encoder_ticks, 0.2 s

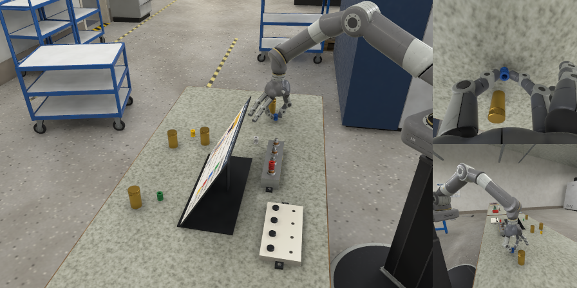R joints 73 59 -3 69 -13 61 -80, 235 -663 38, 0 0 -100, 97 -24 0, 16, tips 0 -21 176, 30 113 167, 0 17 178, -30 111 167. Torso joints 857. Base. Camera 1185 576 854, -39 -75 -54, -88 47 -2
2882,2723,2011,2831,1903,2743,1143,16,0,-21,176,30,113,167,0,17,178,-30,111,167,857,0,0,2048

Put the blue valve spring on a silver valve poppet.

2861,2683,2010,2885,1908,2725,1167,1,0,-14,173,30,105,172,0,6,173,-30,103,172,857,0,0,2048
